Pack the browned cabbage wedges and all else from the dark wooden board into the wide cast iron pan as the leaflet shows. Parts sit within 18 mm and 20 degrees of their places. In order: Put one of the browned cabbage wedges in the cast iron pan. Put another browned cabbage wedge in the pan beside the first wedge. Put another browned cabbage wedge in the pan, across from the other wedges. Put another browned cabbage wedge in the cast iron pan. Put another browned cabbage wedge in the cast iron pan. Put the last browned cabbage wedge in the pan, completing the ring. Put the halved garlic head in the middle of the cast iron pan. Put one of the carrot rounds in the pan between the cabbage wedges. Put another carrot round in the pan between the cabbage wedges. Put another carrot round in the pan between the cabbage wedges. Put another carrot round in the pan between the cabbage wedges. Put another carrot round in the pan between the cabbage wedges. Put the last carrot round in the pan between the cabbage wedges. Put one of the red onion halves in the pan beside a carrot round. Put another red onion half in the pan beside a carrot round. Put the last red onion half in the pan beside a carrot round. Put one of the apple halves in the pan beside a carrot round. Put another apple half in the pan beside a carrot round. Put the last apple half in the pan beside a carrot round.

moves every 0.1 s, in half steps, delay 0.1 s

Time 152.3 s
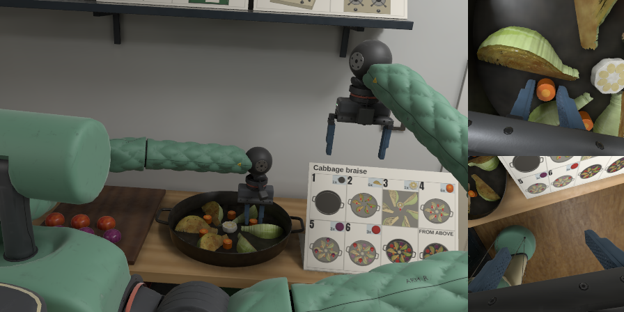C521 R578588481500600500600500491110e623590378 L527675551500600500400500504032e405609515

L468424488
L442428480502498499500
L413456474500492500500
L395480469500488500500
L391494469500482500500
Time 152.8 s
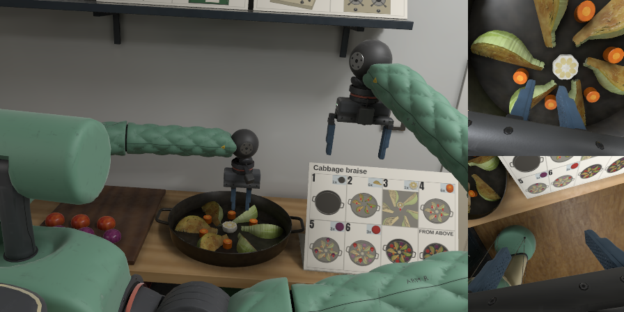C521 R577588481500600500600500491110e622590378 L510662545500600501400500499032e386600517

L389498465498478501500e403490505
L391498464498476501500
L389498465498476501500
L392498466498476501500
L390498467498476501500
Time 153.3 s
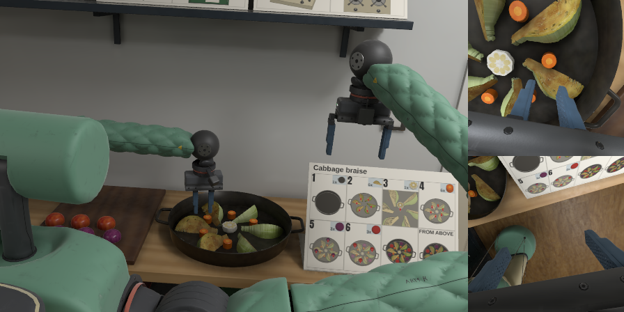C521 R578588481500600500600500491110e623590378 L481662537500600501403500478032e355597517

L390498467498476501500
L390498467498476501500e405498480
L390498467498474501500e405498475
L389500465498474501500e405500471
L390500467500476500500e405502466
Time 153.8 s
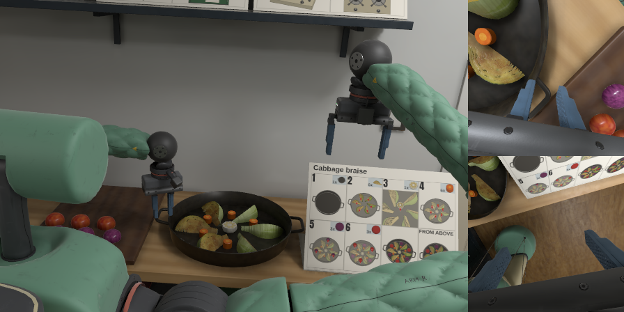C521 R578588481500600500600500491110e623590378 L451662528500600500410500456032e326595509

L390498467500476500500e406504462
L393498468498476501500e408506458
L393500468498476501500e408508454
L390498467498476501500e408510448
L390498467500476500500e407512441
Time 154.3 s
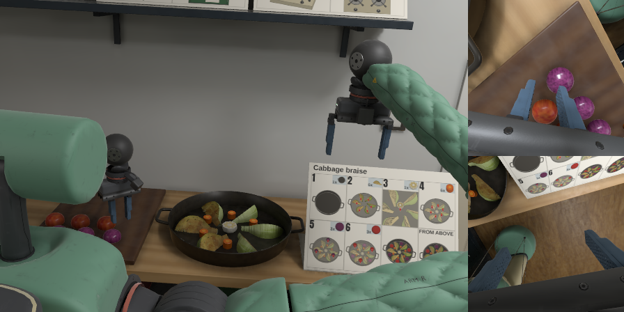C521 R578588481500600500600500491110e623590378 L422662519500600500422500437032e298595496

L392498466500476500500e412512437
L392498466498476501500
L390498467498476501500
L390498467500478500500
L392498466500480500500e419520414
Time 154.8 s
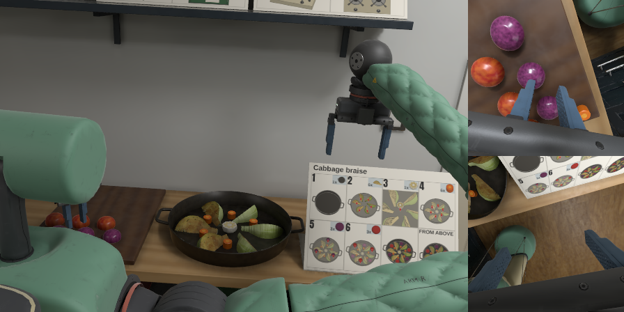C521 R578588481500600500600500491110e623591378 L393662511501600500438501421032e272600474

L395504469499484503500e429522418
L405514471499490503500e438526423
L426524477
L457528487500498500500
L481524493
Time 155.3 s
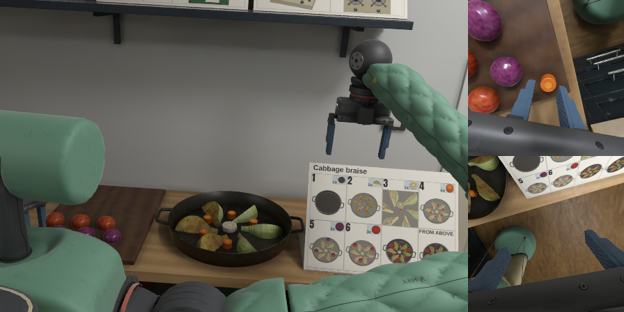C521 R578588481500600500600500491110e623591378 L372667504500600500445500416032e256607454

L495510498
hold
hold
hold
hold
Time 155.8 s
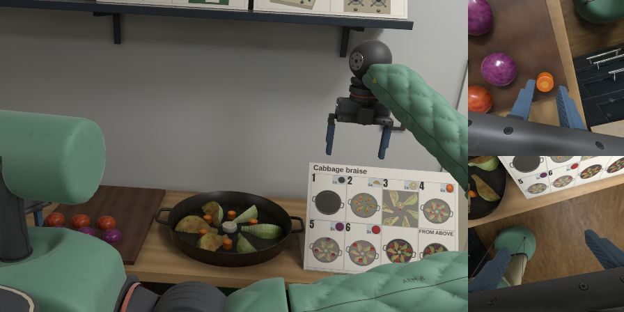C521 R578588481500600500600500491110e623591378 L371668504500600500445500416032e255608454

hold
L499500498
hold
hold
hold
L500512500500500500505
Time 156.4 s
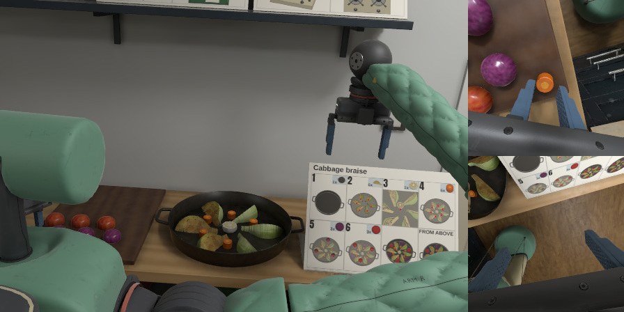C521 R578588481500600500600500491110e623591378 L371668504500600500445500416032e255608454

L500528500
L500530500
L497524499
L497512499
hold
